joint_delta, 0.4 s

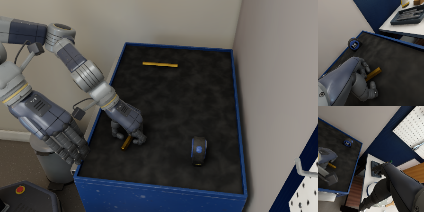R joints -51 70 31 76 -47 -98 5, 566 38 185, 0 0 -100, 100 0 0, 96, tips 15 -12 123, 21 106 124, 4 106 125, -13 107 122, -28 104 102. L joints 45 65 -79 82 41 -66 38, 614 229 -4, 1 0 -100, -100 -2 -1, 17, tips 17 -24 106, 17 -69 107, 7 -44 74, -10 -40 66, -21 -39 60. Torso joints 631. Camera 927 -246 691, -29 65 -70, 91 41 0

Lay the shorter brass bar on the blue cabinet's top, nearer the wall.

R501501500497500501501500 L498496500493502504497497t500496500i500503501m500500500r500500500l500500500
